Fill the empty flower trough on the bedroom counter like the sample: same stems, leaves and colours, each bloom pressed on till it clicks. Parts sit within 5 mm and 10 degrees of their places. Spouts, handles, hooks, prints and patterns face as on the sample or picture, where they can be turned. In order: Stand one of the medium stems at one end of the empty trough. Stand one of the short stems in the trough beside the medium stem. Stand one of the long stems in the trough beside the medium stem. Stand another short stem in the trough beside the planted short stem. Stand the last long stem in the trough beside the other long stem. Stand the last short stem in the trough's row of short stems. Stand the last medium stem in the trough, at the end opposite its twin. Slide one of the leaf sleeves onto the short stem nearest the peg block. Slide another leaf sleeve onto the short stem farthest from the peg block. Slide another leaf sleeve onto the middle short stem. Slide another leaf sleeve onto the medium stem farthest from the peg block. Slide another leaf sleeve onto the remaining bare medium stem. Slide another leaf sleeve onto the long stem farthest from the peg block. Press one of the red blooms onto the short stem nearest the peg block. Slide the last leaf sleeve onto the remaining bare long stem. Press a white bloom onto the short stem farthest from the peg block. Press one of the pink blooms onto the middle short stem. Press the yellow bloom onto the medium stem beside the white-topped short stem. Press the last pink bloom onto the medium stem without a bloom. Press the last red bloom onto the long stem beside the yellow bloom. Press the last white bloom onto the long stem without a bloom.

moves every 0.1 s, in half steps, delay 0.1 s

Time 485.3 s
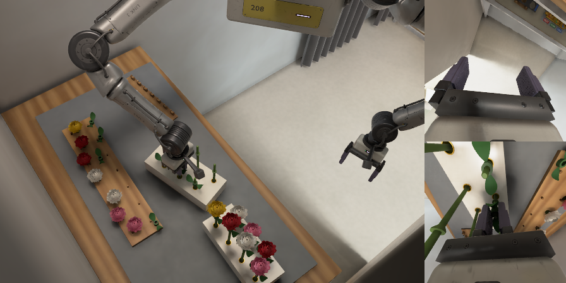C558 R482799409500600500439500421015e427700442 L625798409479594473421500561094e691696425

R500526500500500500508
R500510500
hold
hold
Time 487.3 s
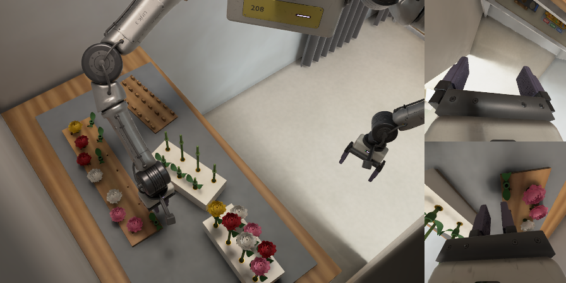C558 R466805377500600500420500440023e436704433 L625798409479594473421500561094e691696425

R486548473
R495534490
R497518494
R500506496
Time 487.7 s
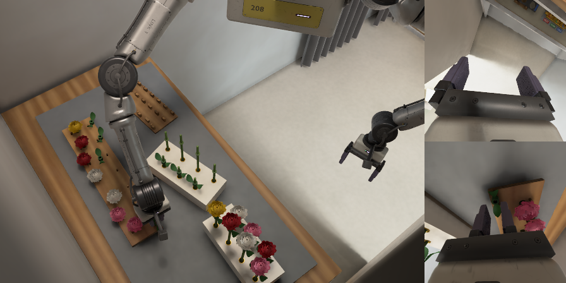C558 R464813372500600500417500445023e445712431 L625798409479594473421500561094e691696425

R498502500500502500500
hold
hold
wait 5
R502516500
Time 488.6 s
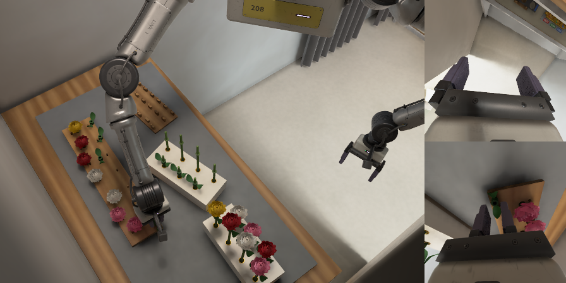C558 R463814372500600500416500445023e446713431 L625798409479594473421500561094e691696425

R502532500
R504540502
R502532500
R500520498
